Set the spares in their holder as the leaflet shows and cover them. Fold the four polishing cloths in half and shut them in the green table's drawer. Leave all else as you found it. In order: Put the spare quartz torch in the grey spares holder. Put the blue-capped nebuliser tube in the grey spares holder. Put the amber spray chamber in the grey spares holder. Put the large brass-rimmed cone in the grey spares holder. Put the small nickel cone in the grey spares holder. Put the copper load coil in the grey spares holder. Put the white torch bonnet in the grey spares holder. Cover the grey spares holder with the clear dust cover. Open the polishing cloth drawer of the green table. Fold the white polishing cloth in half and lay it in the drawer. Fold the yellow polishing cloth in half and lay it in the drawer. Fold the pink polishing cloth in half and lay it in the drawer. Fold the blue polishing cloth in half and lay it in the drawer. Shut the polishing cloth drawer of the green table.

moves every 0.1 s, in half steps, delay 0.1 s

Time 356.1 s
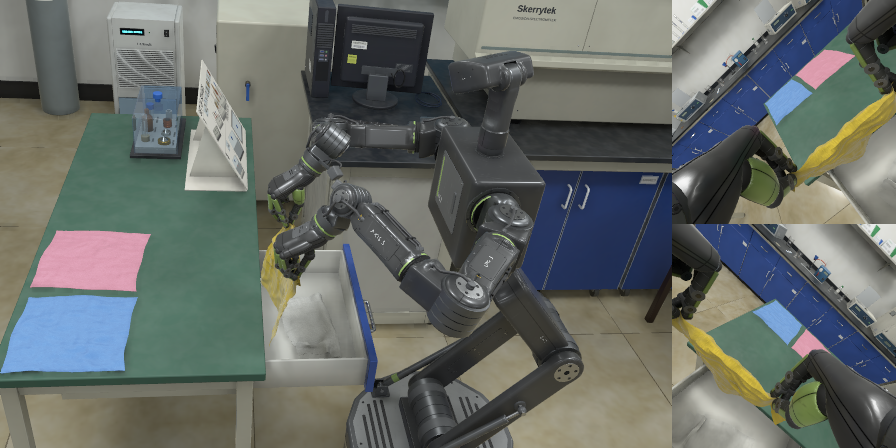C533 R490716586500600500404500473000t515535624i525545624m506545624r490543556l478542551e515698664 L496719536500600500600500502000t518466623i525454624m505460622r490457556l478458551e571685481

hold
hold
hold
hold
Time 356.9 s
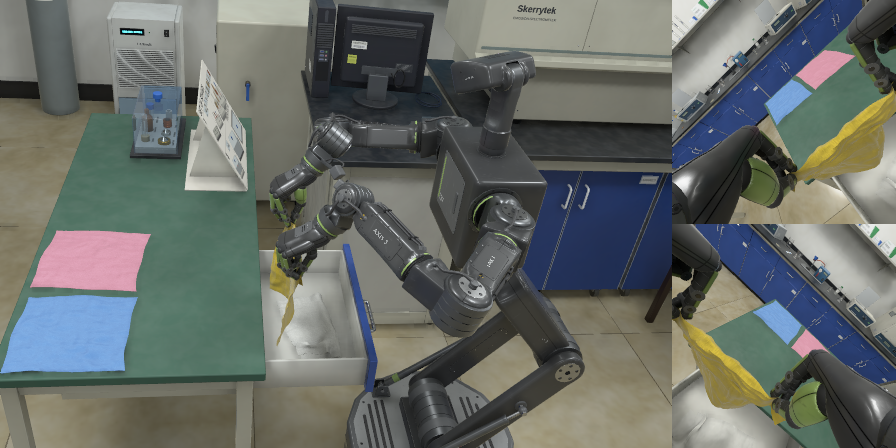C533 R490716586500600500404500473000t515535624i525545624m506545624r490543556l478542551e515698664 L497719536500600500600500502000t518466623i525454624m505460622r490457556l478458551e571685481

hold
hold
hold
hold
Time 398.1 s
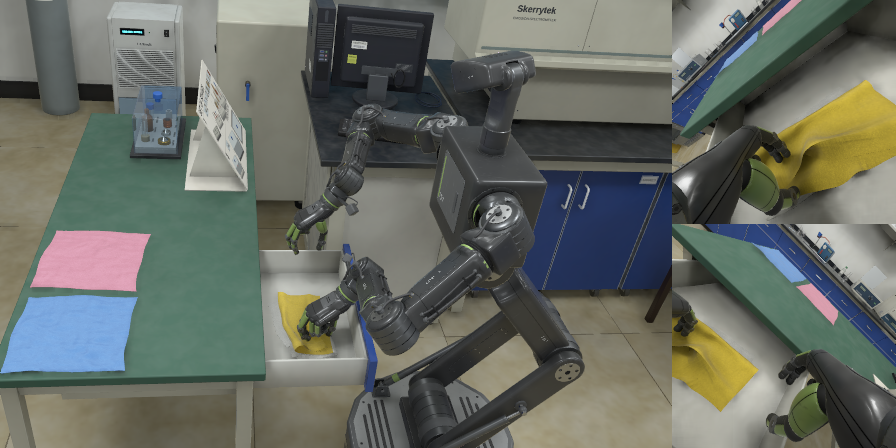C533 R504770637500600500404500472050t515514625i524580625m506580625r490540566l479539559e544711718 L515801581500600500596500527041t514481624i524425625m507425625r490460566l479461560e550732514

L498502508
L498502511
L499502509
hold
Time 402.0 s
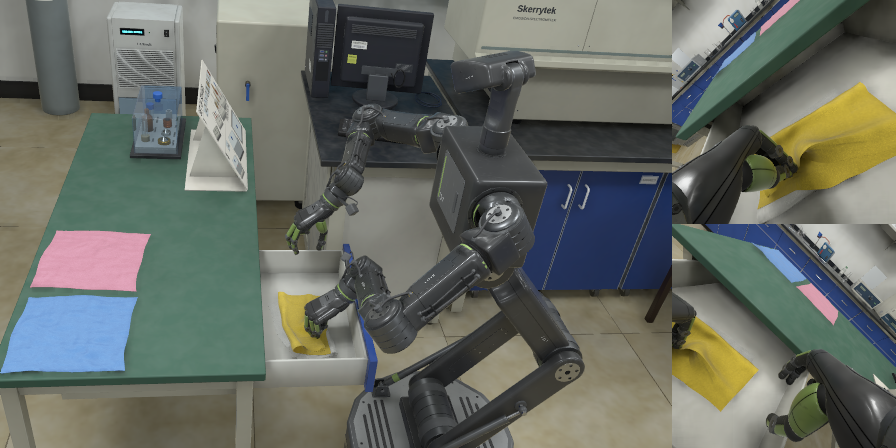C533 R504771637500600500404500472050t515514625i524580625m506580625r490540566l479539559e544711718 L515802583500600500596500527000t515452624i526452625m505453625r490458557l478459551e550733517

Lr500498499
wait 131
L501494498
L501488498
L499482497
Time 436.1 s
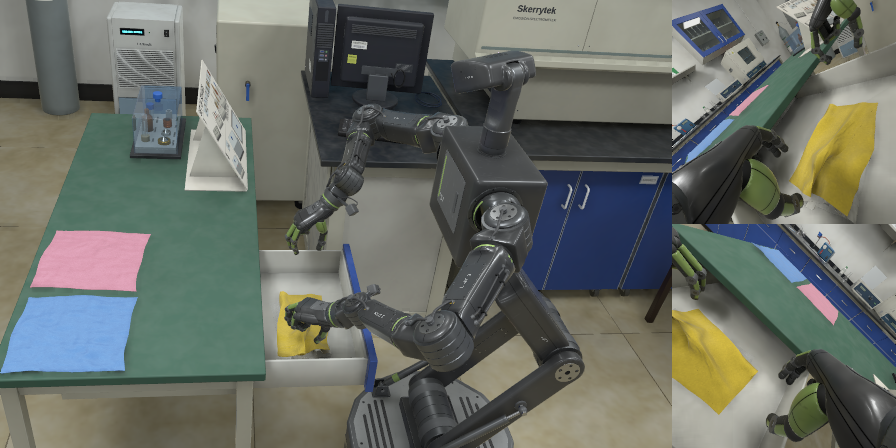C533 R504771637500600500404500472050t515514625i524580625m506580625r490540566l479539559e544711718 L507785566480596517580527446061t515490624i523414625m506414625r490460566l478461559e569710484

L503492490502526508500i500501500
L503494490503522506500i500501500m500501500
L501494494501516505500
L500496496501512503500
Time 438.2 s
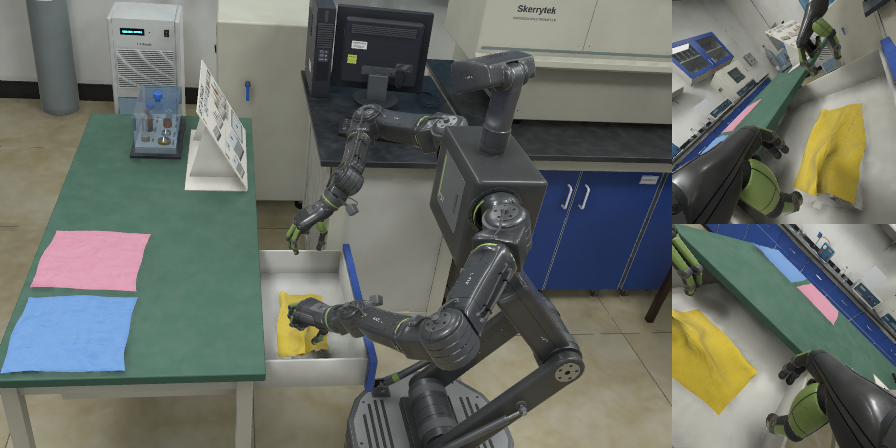C533 R504771637500600500404500472050t515514625i524580625m506580625r490540566l479539559e544711718 L507783564478595521571530437056t515488624i524417625m507417625r490460566l478461559e571708483

L499502509495472493500t500495500i500502500m500503500e481508512
L497502510495472493500t500501500m500501500
L498504511495472493500i500501500m500501500
L498506511497472494500t500500499
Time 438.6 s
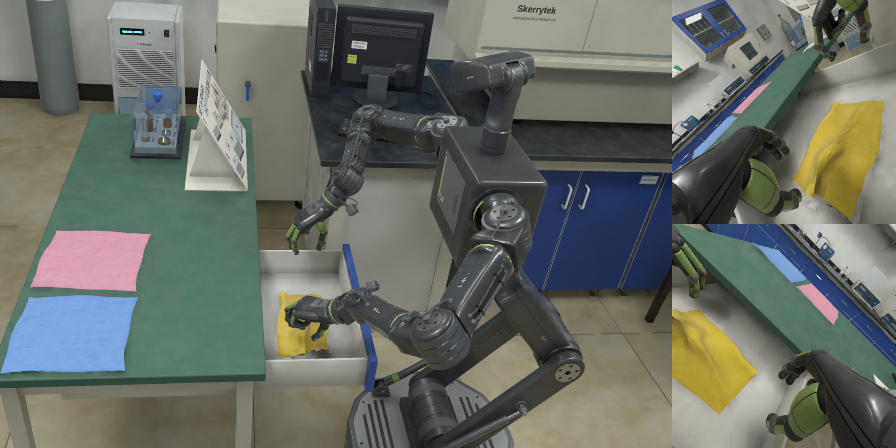C533 R504771637500600500404500472050t515514625i524580625m506580625r490540566l479539559e544712718 L506784566479597512585524453051t515485625i524419625m506419625r490460566l478461559e567711485

L498508511497472494500t500500499i500502500m500501500
L498508511496472491500t500500501i500501500
L496508511496472491500t500495500i500503500m500503499
L496510511496470491500t500498500i500503500m500503500e469518533
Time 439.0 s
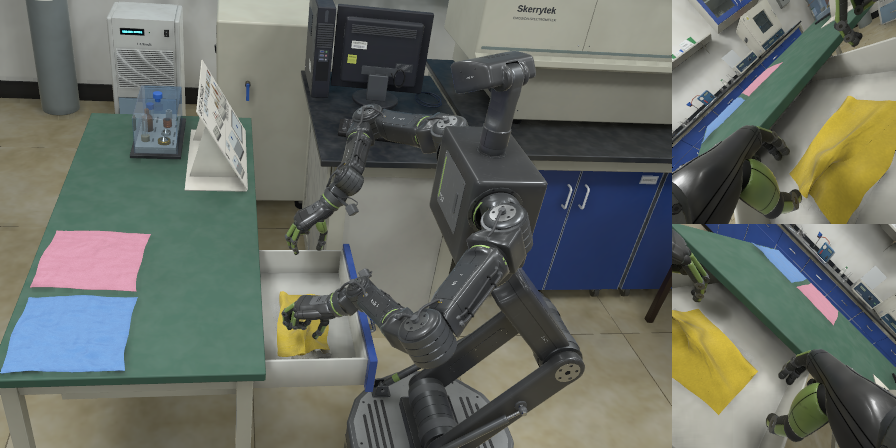C533 R504771637500600500404500472050t515514625i524580625m506580625r490540566l479539559e544712718 L505787568484599505594517471050t515486624i524420625m506420625r490460566l478461559e563715490

L496512511498470492500t500494499i500504499m500503499e469516533
L497514510499472490500t500499500i500502500m500502500
L497516510499472490500t500494500i500503500m500502500
L496516511499472490500t500501501i500499501m500499501
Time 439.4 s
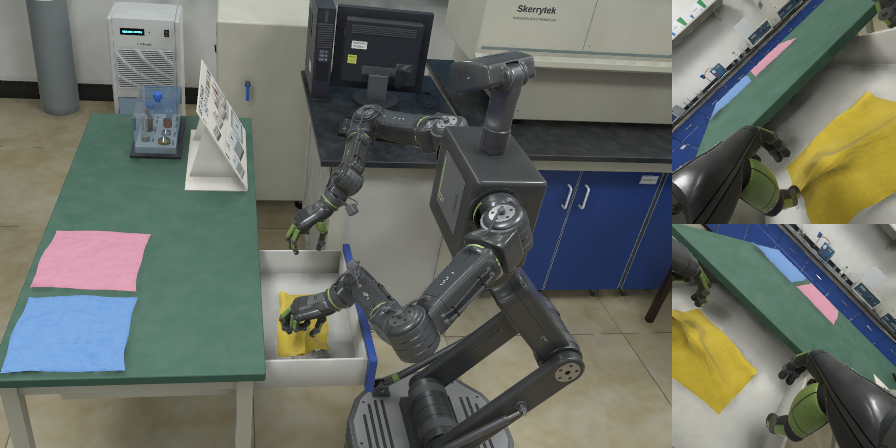C533 R504771637500600500404500472050t515514625i524580625m506580625r490540566l479539559e544712718 L504790570490600501599510493041t515481624i524424625m506424625r490460566l478461559e557719497

L494520510501474491500t500502500i500500501m500500501
L495524509502476489500i500499500
L497526505501482491500i500501500m500501500
L498526503500488496500
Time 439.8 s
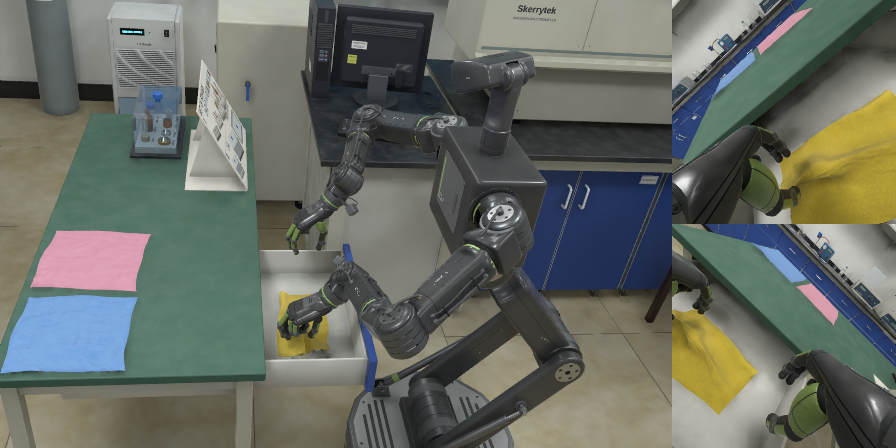C533 R504771637500600500404500472050t515514625i524580625m506580625r490540566l479539559e544712718 L503795573498600500599502512042t515482624i524424626m506424626r490460566l478461559e553724504

L501526503
L500522500e499508509
L503516499e499502506
L501510498
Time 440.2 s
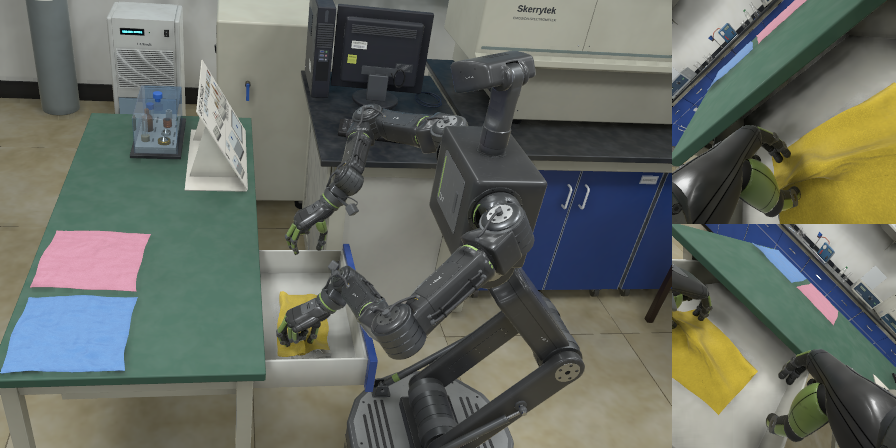C533 R504770637500600500404500472050t515514625i524580625m506580625r490540566l479539559e544711718 L503800573499600500599501516042t515482624i524425626m506424626r490460566l478461559e552728507

L503506499
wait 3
L501498498
hold
L500498496
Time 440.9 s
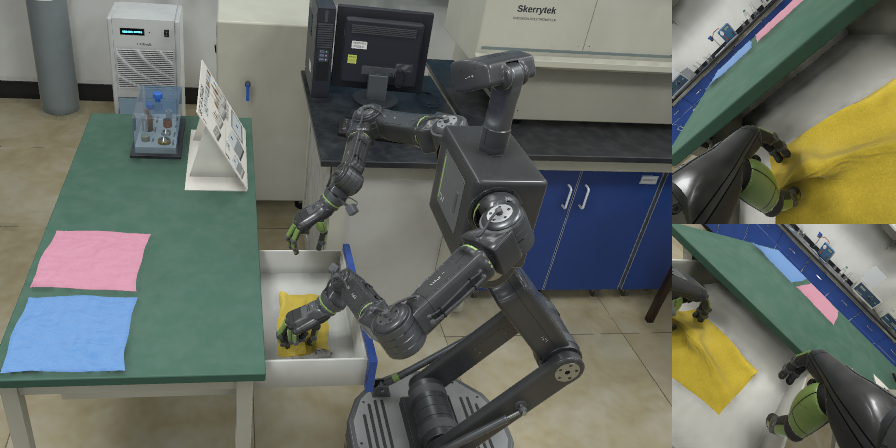C533 R504771637500600500404500472050t515514625i524580625m506580625r490540566l479539559e544711718 L503802573499600500599501515042t515482624i524425626m506424626r490460566l478461559e552728508

hold
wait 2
Lt500496501i500507500m500505500
L502500501
Lt500495500i500507499m500505500
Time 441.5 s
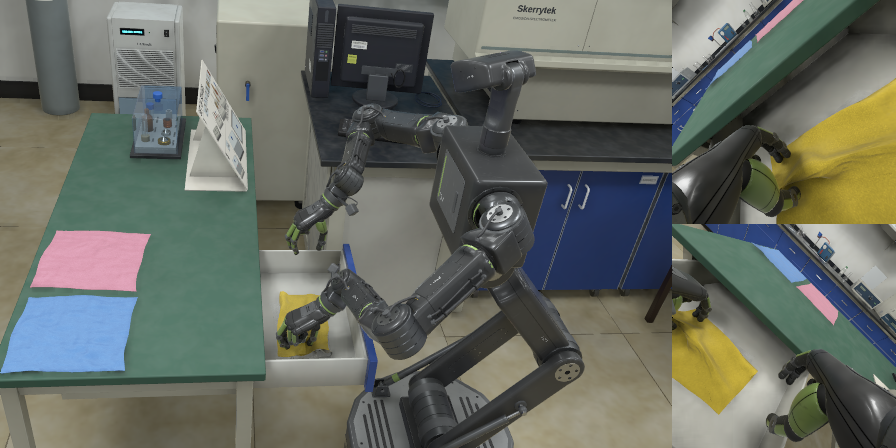C533 R504771637500600500404500472050t515514625i524580625m506580625r490540566l479539559e544711718 L503802573499600500599501515040t515481624i524427626m506425626r490460566l478461559e552728508

Lt500494500i500507500m500505500
Lt500494500i500506500m500505500
Lt500495500i500506500m500506500
Lt500494500i500507500m500506500
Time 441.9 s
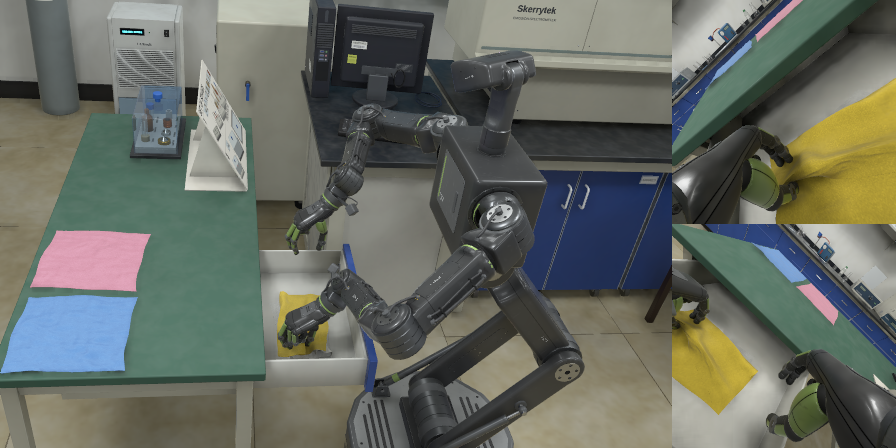C533 R504771637500600500404500472050t515514625i524580625m506580625r490540566l479539559e544711718 L503802573499600500599501515025t515474625i524436626m506433626r490460566l478461559e552728508

Lt500494500i500506500m500506500
Lt500494500i500507500m500506500
Lt500494500i500507500m500506500
Lt500493499i500508499m500506499
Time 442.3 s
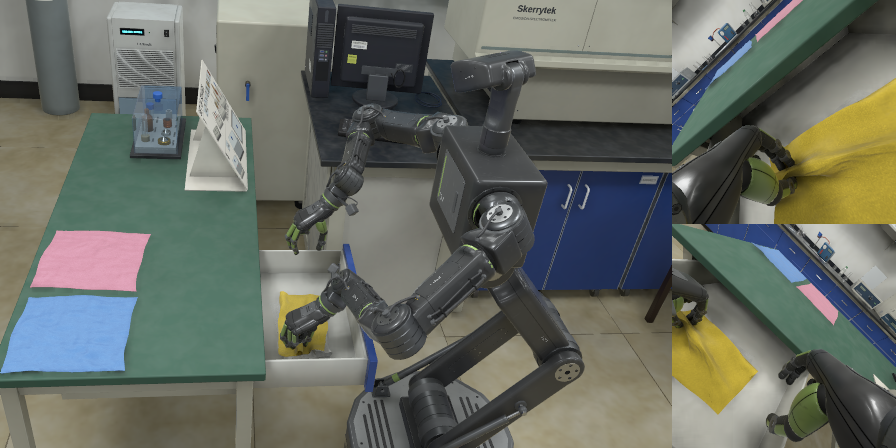C533 R504771637500600500404500472050t515514625i524580625m506580625r490540566l479539559e544711718 L503802573499600500599501515011t515468625i524443626m506440626r490460566l478461559e552728508

Lt500492499i499509498m500506499
Lt500492499m500506500
Lt500493500m500505500
Lt501498499m500506499
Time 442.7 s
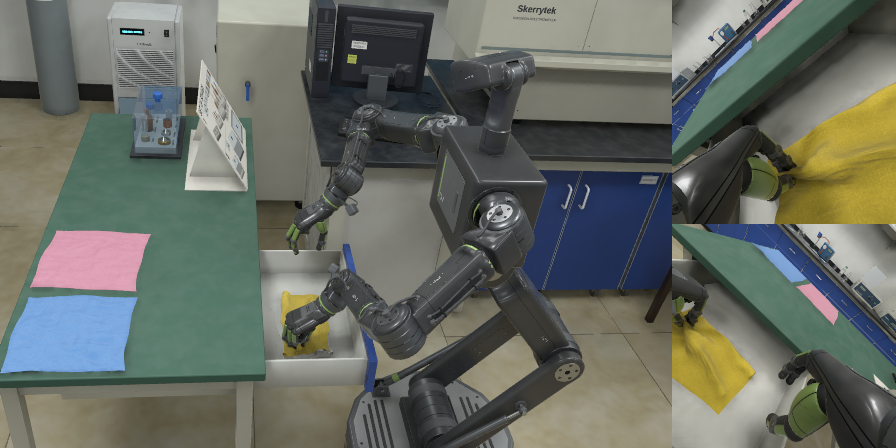C533 R504771637500600500404500472050t515514625i524580625m506580625r490540566l479539559e544711718 L503802573499600500599501515001t514464625i525450626m506446626r490460566l478461559e552728508

Lt502491498i498504499m500504498
Lt503480493i497509496m499509495r500499498l501500499
Lt504469487i495513494m498513492r500500497l501500497
Lt505466484i495514493m498515491r500500497
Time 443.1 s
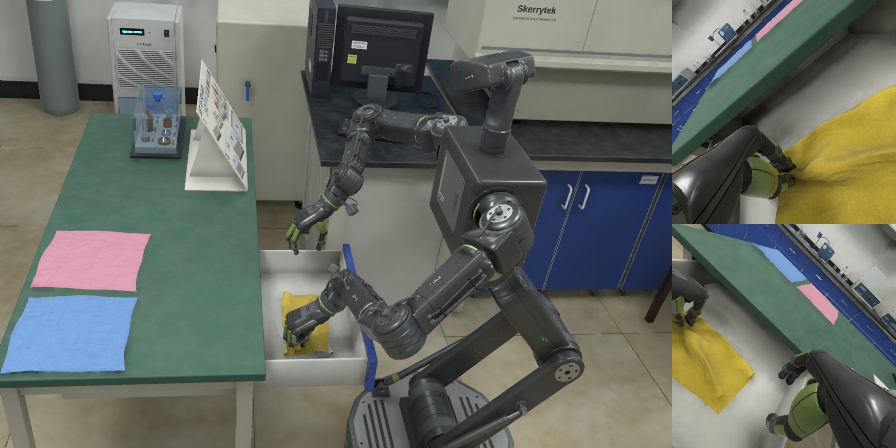C533 R504771637500600500404500472050t515514625i524580625m506580625r490540566l479539559e544711718 L503802573499600500599501515000t513463626i524452625m507448626r490460565l479461559e552728508

Lt507466485r500500497l501500497
Li498515493r500500497
Lr500500497l500499498
L501500498r500500497l500500498
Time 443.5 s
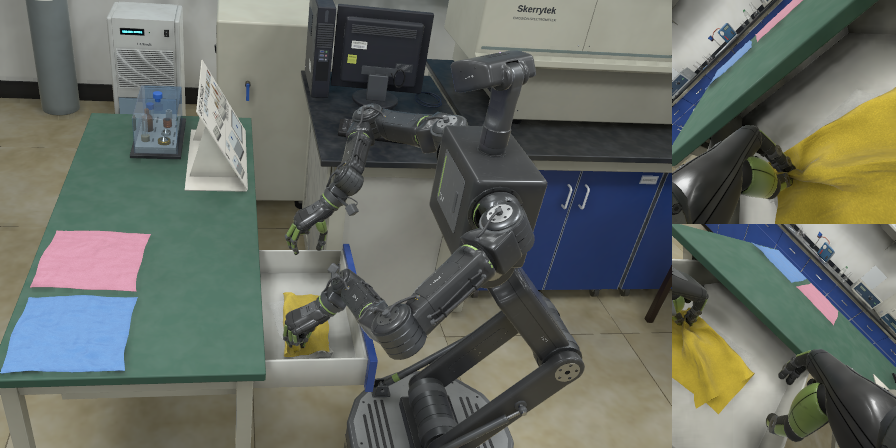C533 R504771637500600500404500472050t515514625i524580625m506580625r490540566l479539559e544711718 L503802573499600500599501515000t510462625i522452625m506448625r490460561l479461555e552728508

Ll500500498
Lr500499498l500499498
hold
Lr500499498l500499499
Lr499499499l500499499
Lr499499499
Lr499499499
Lr500498499
hold
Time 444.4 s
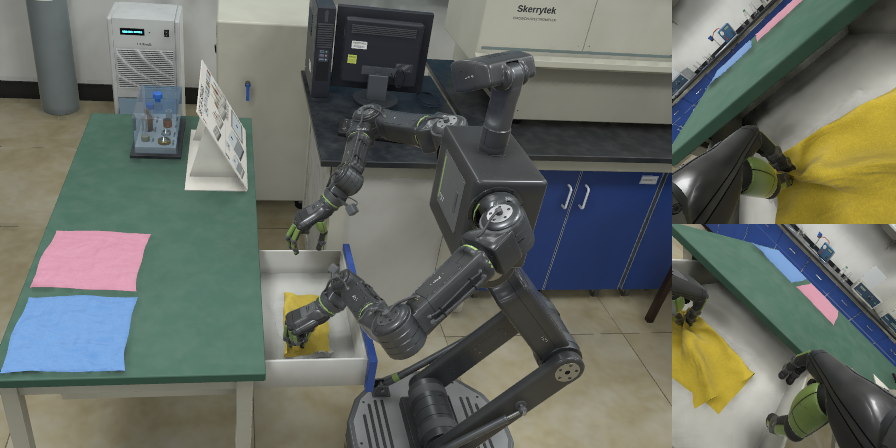C533 R504771637500600500404500472050t515514625i524580625m506580625r490540566l479539559e544711718 L503802573499600500599501515000t510462625i522453625m506448625r490457556l478458551e552728508

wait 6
R505502496501498498500i500499500
R508506491501496498500
R511510485500494496500t500506500i500497500m500497500
R515514483500494496500t500502500
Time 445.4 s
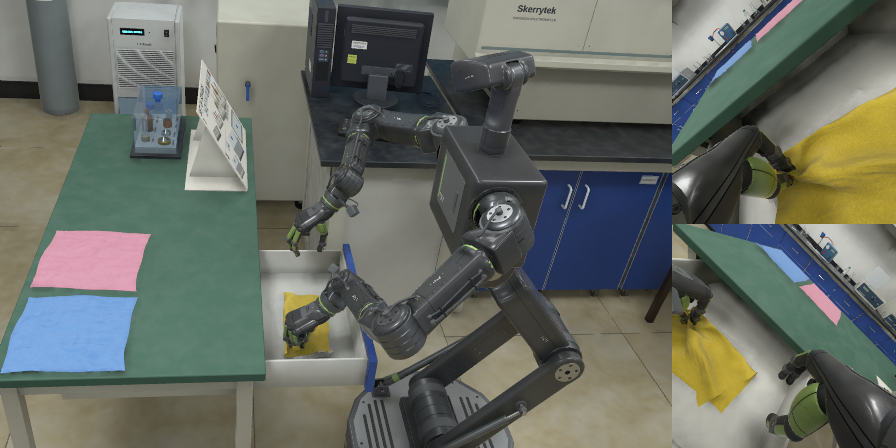C533 R504771636500600501404501471050t515514625i524579625m506580625r490540566l479539559e544712718 L503802573499600500599501515000t510462625i522453625m506448625r490457556l478458551e552728508

R518518478503492495500t500508499i500495500m500496500l500500499
R519520476504492493500t500499500i500499500m501500500l500500501 L503498499
R520522474502492492500t500505500i500497500m500498500l500500499
R521522475501490494500t500499500i500499500m500499500l500500501
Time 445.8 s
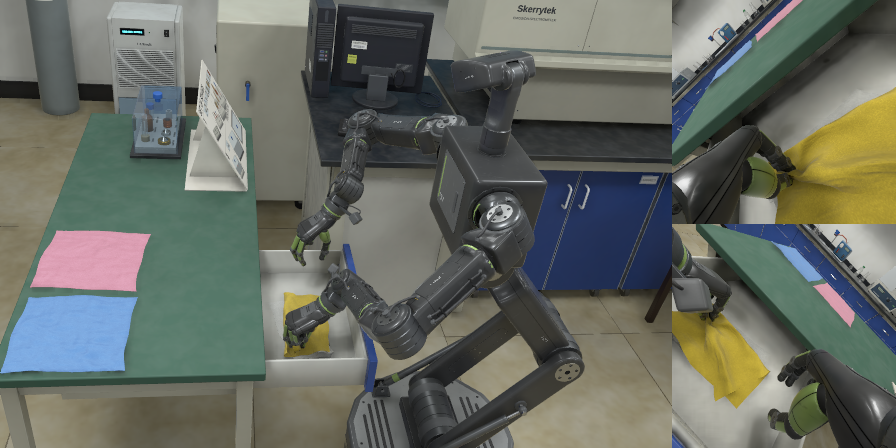C533 R508776631506600503407506465041t515520624i524575625m507576625r490540566l479539560e541714714 L503802573499600500599501515000t510462625i522453625m506448625r490457556l478458551e552728508

R521522475503490495500t500504500i500497500m500497500l500500499
R520520474503490495500t499500500i500499500m500500501l500500501
R519520476502490492500t500505500i500498500m500498500l500500499
R519522476502490492500t499500500i500499500m500499500l501500500
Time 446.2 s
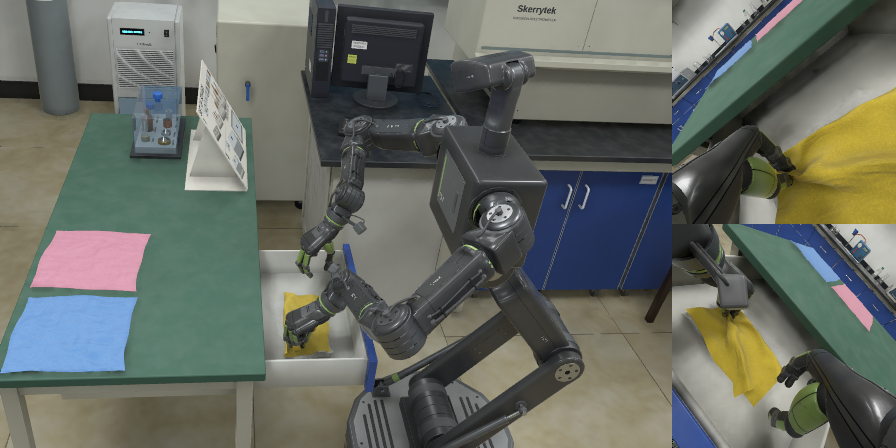C533 R512781626510599505410511458037t515522624i524573625m506574626r490540566l478539559e539718710 L503802573499600500599501515000t510462625i522453625m506448625r490457556l478458551e552728508

R518520478503492495500t500499500m500498500
R516516481502494497500l500500501
R511510485502496497500m500499500
R509508489502496497500
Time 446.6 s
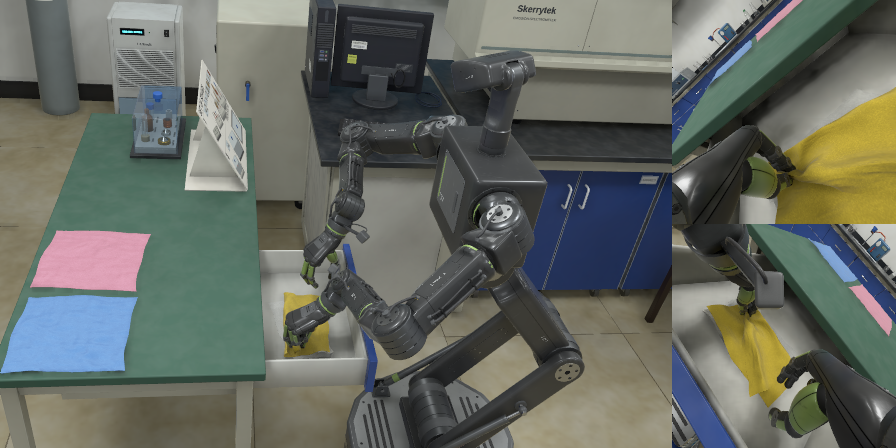C533 R516786622514599508413516453035t515522624i524572625m506572626r490540566l479539560e537721706 L503802573499600500599501515000t510462625i522453625m506448625r490457556l478458551e552728508

hold
hold
hold
hold
R501500498499502502500
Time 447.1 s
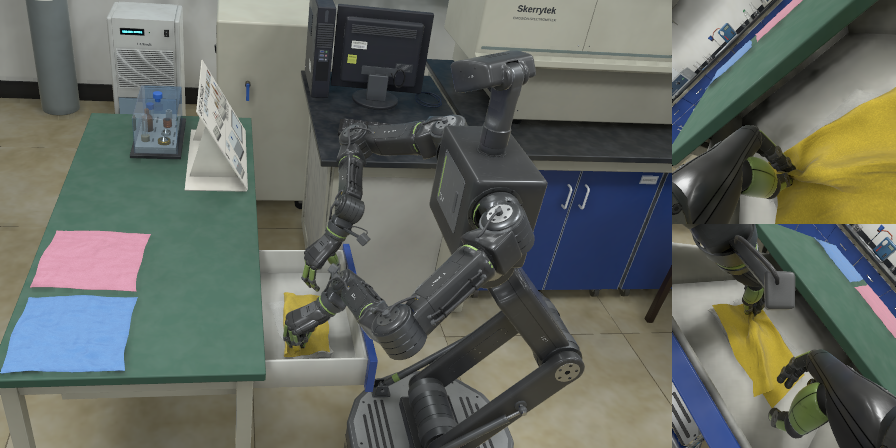C533 R516787621515598509414518452035t515522624i524572625m506572625r490540566l478539560e536722704 L503802573499600500599501515000t510462625i522453625m506448625r490457556l478458551e552728508

R499502495498504503500
R499506490497506505500
R498508487496508507500t500499500
R496512486497510510500e498516487
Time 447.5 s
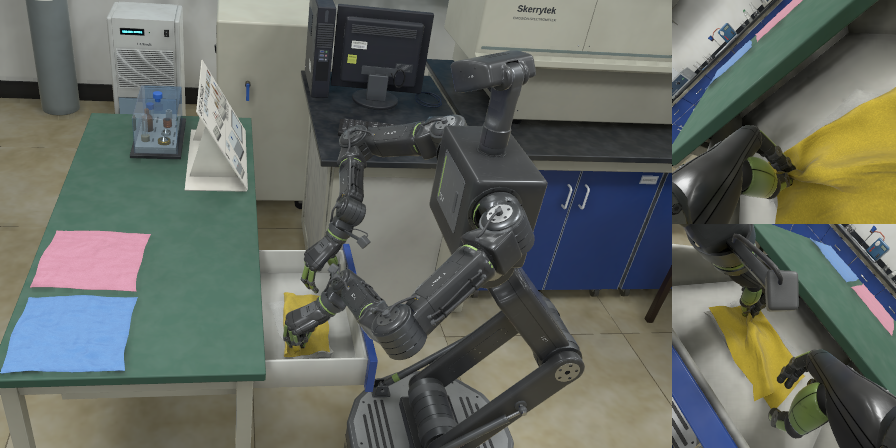C533 R516788619513599506412514455035t515522624i524572625m506572625r490540566l478539560e536723703 L503802573499600500599501515000t510462625i522453625m506448625r490457556l478458551e552728508

R494516487496512511500i500501500m500501500e499518486
R495518488495512509500
R497518489495508509500
R498520492497506510500
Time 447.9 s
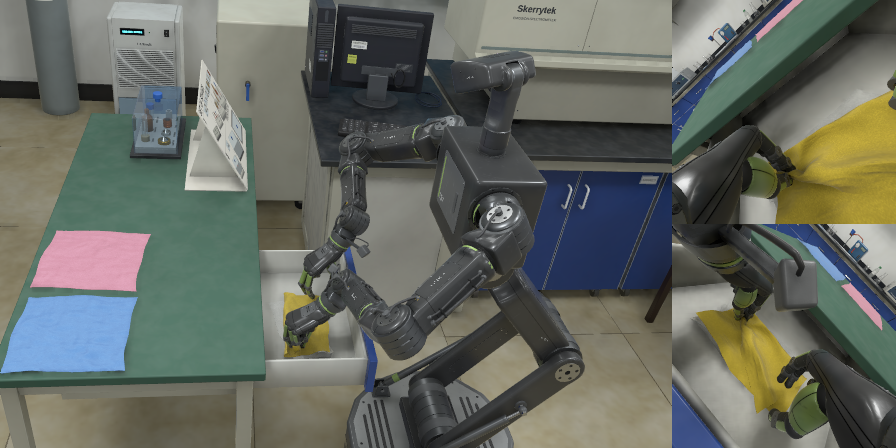C533 R514792616507600502408507462037t515521624i524573625m506573626r490540566l478539560e536727701 L503802573499600500599501515000t510462625i522453625m506448625r490457556l478458551e552728508

R499522495498506508500
R500520496499504506500
R502516497498502503500
R501512498498502503500
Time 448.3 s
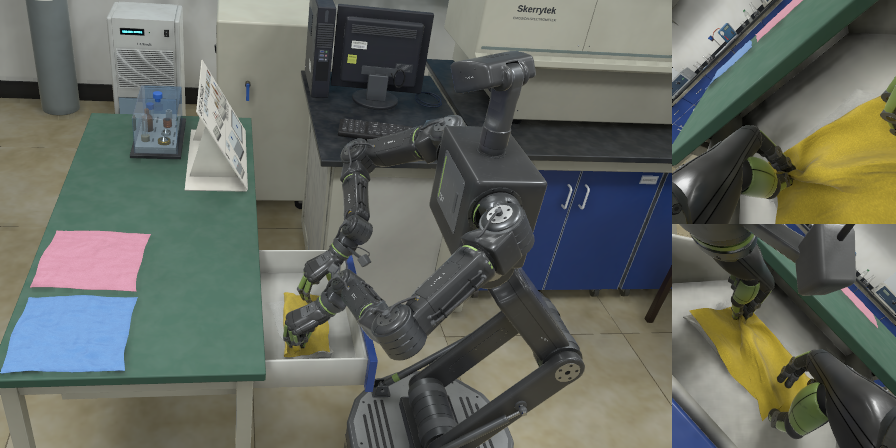C533 R513797615501600500406501465037t515521624i524573625m506573626r490540566l478539560e538732699 L503802573499600500599501515000t510462625i522453625m506448625r490457556l478458551e552728508

R501508498
R503504499
hold
hold
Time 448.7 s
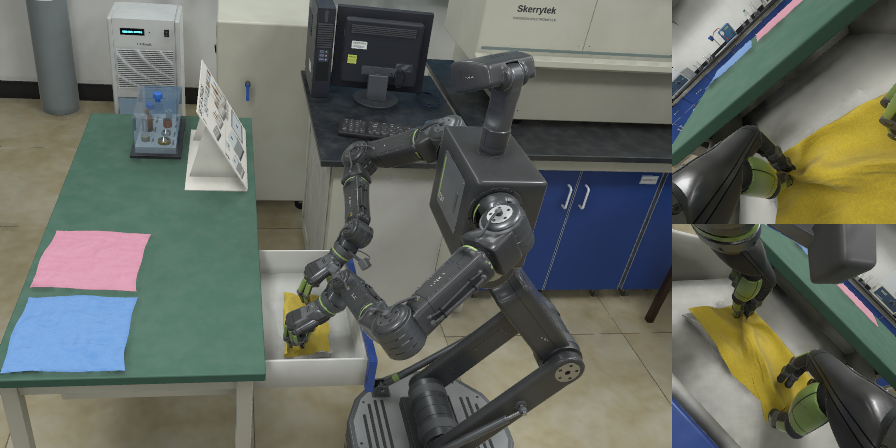C533 R513799615500600499406500466037t515521624i524573625m506573626r490540566l478539560e539733699 L503802573499600500599501515000t510462625i522453625m506448625r490457556l478458551e552728508

R500498500
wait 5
R503500499
hold
R502500501
R502500501
hold
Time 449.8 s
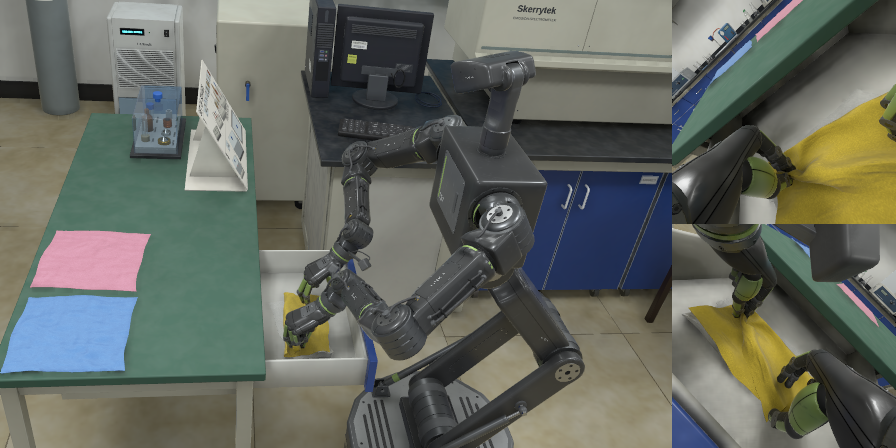C533 R513799615500600499406500466037t515521624i524573625m506573626r490540566l478539560e539733699 L503802573499600500599501515000t510462625i522453625m506448625r490457556l478458551e552728508

R500500500
R500500500
R503500499
R503500499
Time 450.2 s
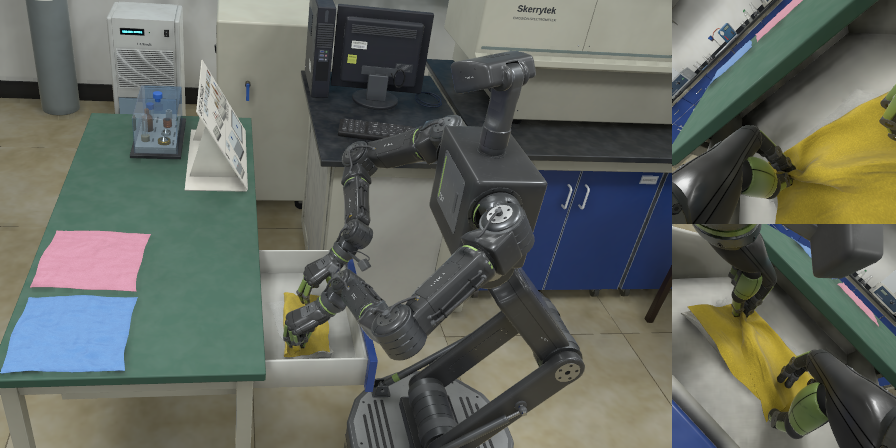C533 R513799615500600500406500466037t515521624i524573625m506573626r490540566l478539560e539734699 L503802573499600500599501515000t510462625i522453625m506448625r490457556l478458551e552728508

hold
R500500500
hold
R503500499
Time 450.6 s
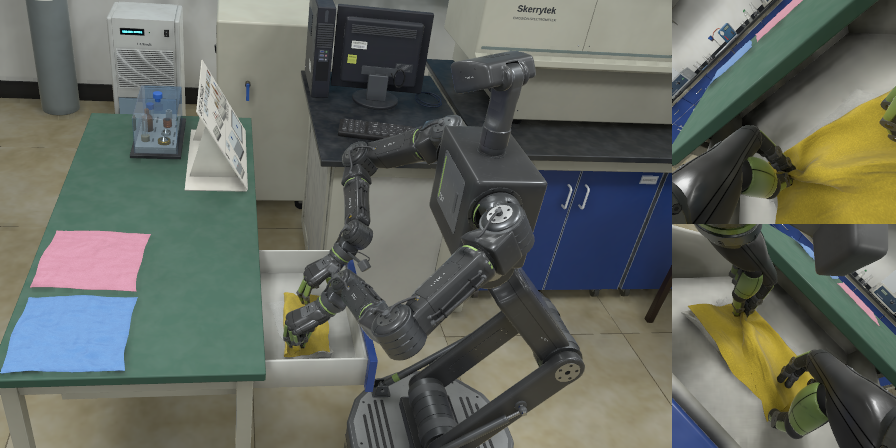C533 R513800615500600500406500466037t515521624i524573625m506573626r490540566l478539560e539734699 L503802573499600500599501515000t510462625i522453625m506448625r490457556l478458551e552728508

R503500499
hold
R500500500
hold
R503500499
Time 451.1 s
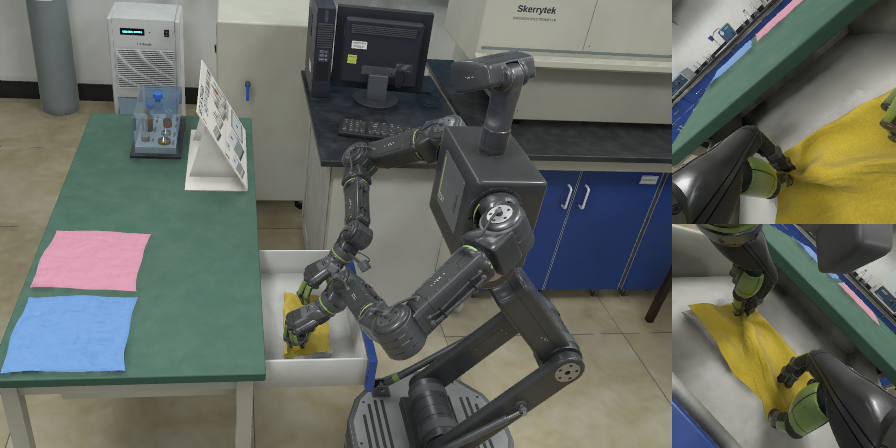C533 R513800615500600500406500466037t515521624i524573625m506573626r490540566l478539560e539734698 L503802573499600500599501515000t510462625i522453625m506448625r490457556l478458551e552728508

R503500499
hold
R502500501
R502502501
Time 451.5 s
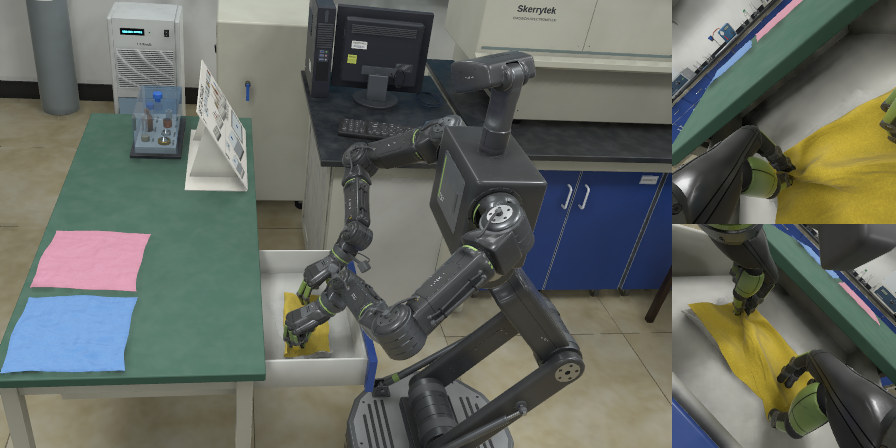C533 R513800615500600499406500466037t515521624i524573625m506573625r490540566l478539560e540734698 L503802573499600500599501515000t510462625i522453625m506448625r490457556l478458551e552728508

hold
R503498499
hold
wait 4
R501498498500500504500t500505500i500495500m500495500
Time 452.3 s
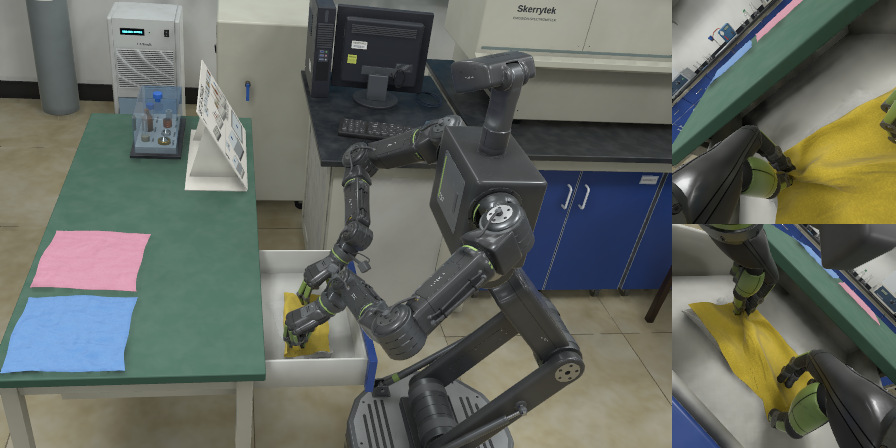C533 R513801615500600500406500466037t515521624i524573625m506573625r490540566l478539560e540734698 L503802573499600500599501515000t510462625i522453625m506448625r490457556l478458551e552728508

R501500498498498508500
R500500500499498506500t500505500i500495500m500495500
Rt500504500i500495500m500495500
R498498499t500504500i500495500m500495500
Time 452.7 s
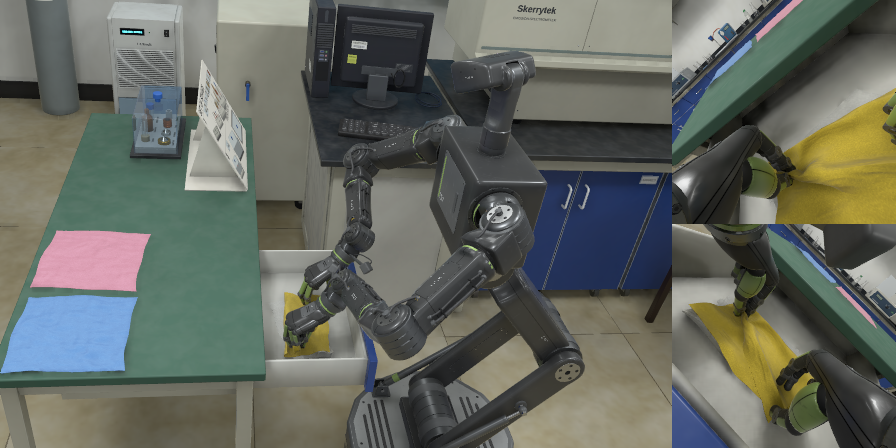C533 R513801615496600499406496465026t515526624i524568625m506568625r490540566l478539560e540735699 L503802573499600500599501515000t510462625i522453625m506448625r490457556l478458551e552728508

R497498498t500504500i500495500m500495500
R497498498t500504500i500495500m500495500
R498498499t500504500i500495500m500495500
R498498499t500504500i500494500m500495500
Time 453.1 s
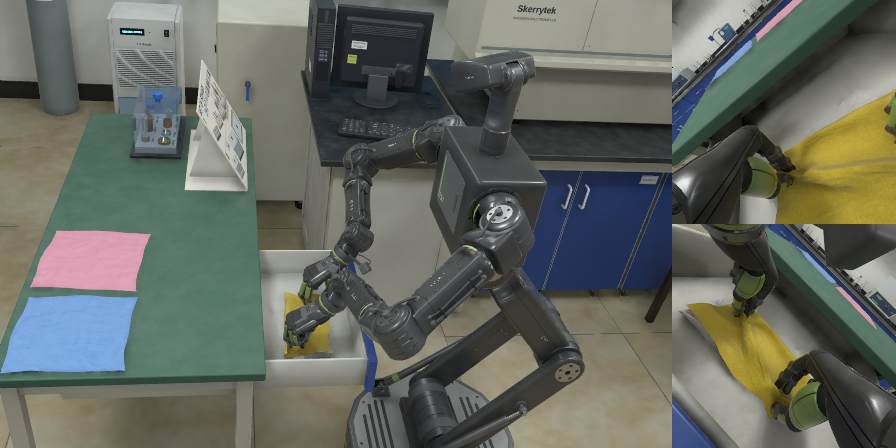C533 R512801615496600499406496465017t515530624i524562626m506562625r490540566l478539560e540735698 L503802573499600500599501515000t510462625i522453625m506448625r490457556l478458551e552728508

R498500499t500505500i500494500m500494500
R498500499t500505500i500494500m500494500
R498500499t500505500i500494500m500494500
R498500499t500506499i500493499m500494499
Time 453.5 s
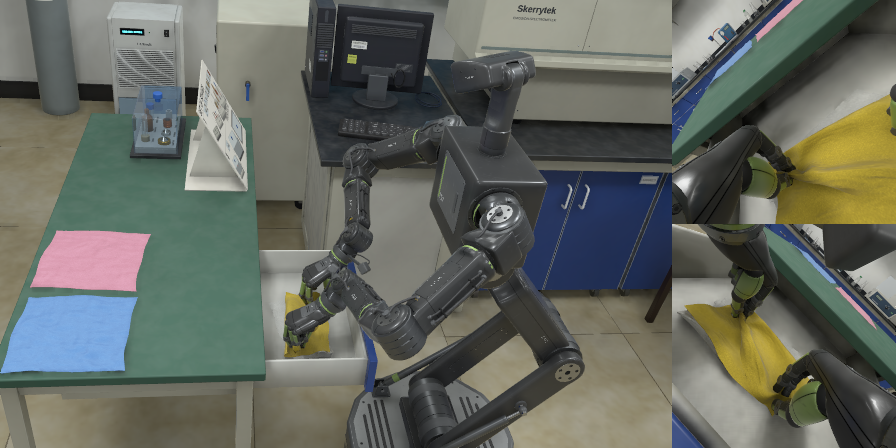C533 R511801614496600499406496465005t515535625i524555626m506555626r490540566l478539560e540735698 L503802573499600500599501515000t510462625i522453625m506448625r490457556l478458551e552728508

R498500499t500507499i500493498m500494499
Rm500494499
R500500500t500508498i498496499m499496498l501500499
Rt501520493i496491497m499491495r500500498l501500498
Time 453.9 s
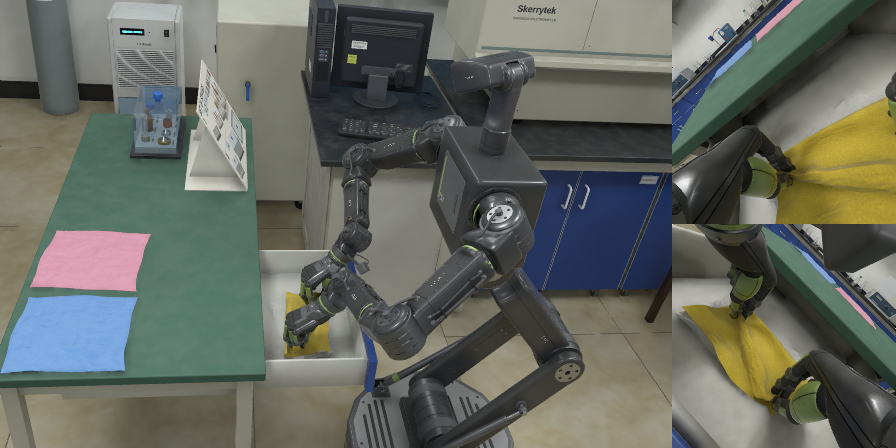C533 R510800614496600499406496465000t515536625i525550626m507551627r490540566l478539560e540735698 L503802573499600500599501515000t510462625i522453625m506448625r490457556l478458551e552728508

Rt503530487i495485494m498486492r500500497l501500497
Rt504532485i495484493m498485491r500500497
Rt503533485m497484491r500500497l501500497
Rr500500497
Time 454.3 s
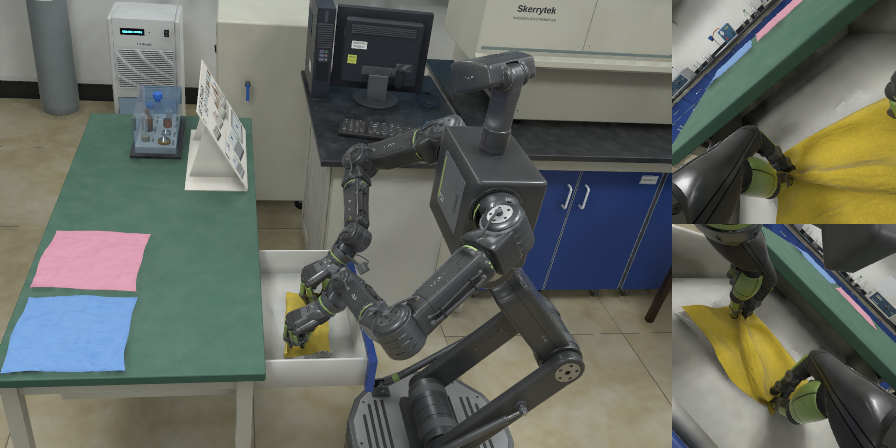C533 R510800614496600499406496465000t516536625i526548625m507552626r490540563l479539557e540735698 L503802573499600500599501515000t510462625i522453625m506448625r490457556l478458551e552728508

Rr500500497l500500498
Rr500500497l500500498
Rl500500498
Rr500501498l500501498
R500498500 L503496499
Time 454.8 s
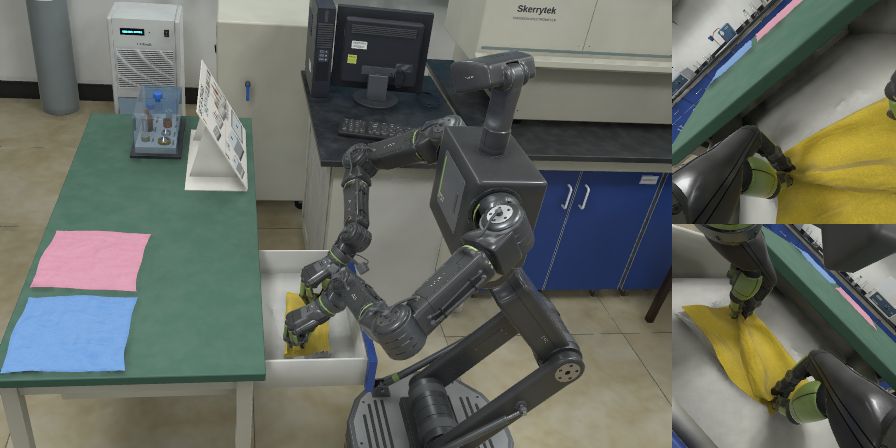C533 R510800614496600499406496465000t516536625i525549625m508552626r490540559l479539553e540735698 L503802573499600500599501515000t510462625i522453625m506448625r490457556l478458551e552728508

R499494502r500501499l500501499 L504492500500502500500
R497490501r499501499l500501499 L504488500500504500500
R496486502 L506486501500506500500
R494482503501498498500r500501499l500501499 L506484501500508500500
